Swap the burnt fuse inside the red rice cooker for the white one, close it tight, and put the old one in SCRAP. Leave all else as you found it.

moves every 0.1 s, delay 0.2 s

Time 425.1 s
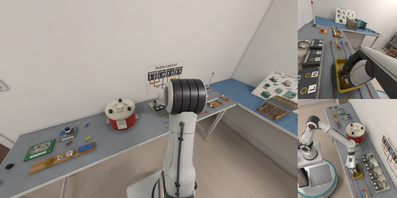C537 R566659410510594533599495485021t521546677i534586678m509589678r486560581l468559573e526539308

Rr500496506
Rr500497505l501499503
R500494499r500498504l501500502
R500488499r500500503l501500502
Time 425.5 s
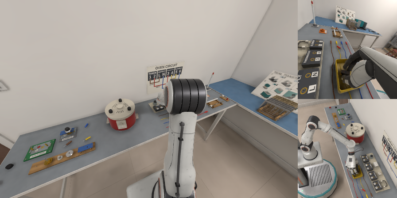C537 R566659410510594533599495485025t521544677i534590679m509590678r486556588l469556582e526539308

R500480499r500501502
R500475499t501498499i499502499m500502500r500501502l500499502
R498470495502502497500t501493499i499507499m500507500r500501502
R496467489504504494500t501487500i500513500m500512500
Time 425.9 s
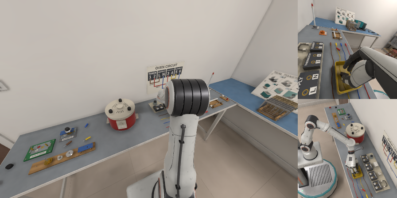C537 R566652410510594533599495485026t521543677i534590678m509590678r486556593l470556584e526537304

R491467479507507490500t500484500i500516500m500516500
R488470470509510485500t500484500i500516500m500516500
R486474466512511481500
R485477466514510480500
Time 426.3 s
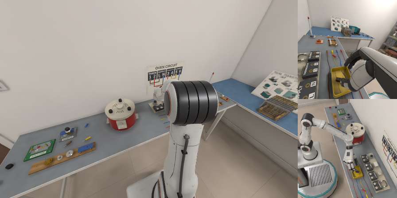C537 R564637402527588540595483474061t521526676i534608678m509608678r486557594l469555585e524534294

R486481467514507481500
R489485471512504484500
R491490473510501487500
R493494477508500490500
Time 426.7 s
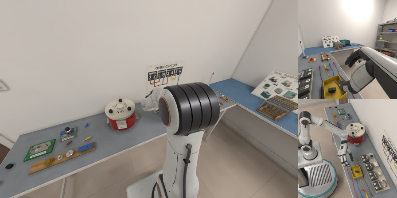C537 R560628389552568552585466459071t521521676i534613678m509613678r486557594l469555585e521533290

R495499484504500493500
R497503490501500495500
R499504496
hold
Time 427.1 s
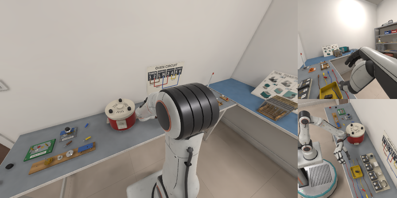C537 R557626382559558556581460457071t521521676i534613678m509613678r486557594l469555585e520533289

hold
hold
hold
hold
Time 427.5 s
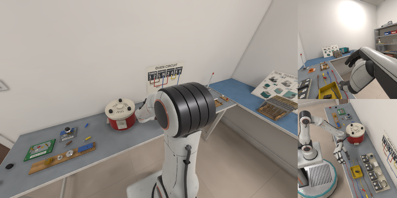C537 R557627382560557556580459457071t521521676i534613678m509613678r486557594l469555585e519533290

hold
hold
hold
hold
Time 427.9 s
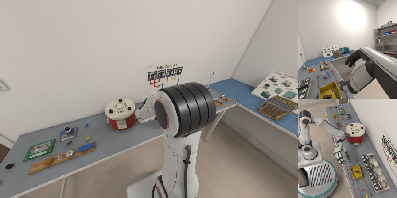C537 R557627382560557556580459457071t521521676i534613678m509613678r486557594l469555585e519533290

hold
hold
hold
hold
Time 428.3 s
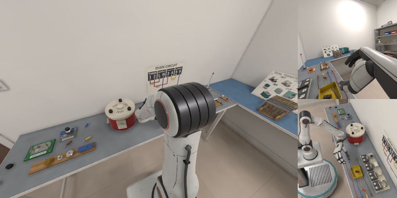C537 R557627382560557556580459457071t521521676i534613678m509613678r486557594l469555585e519533290

done
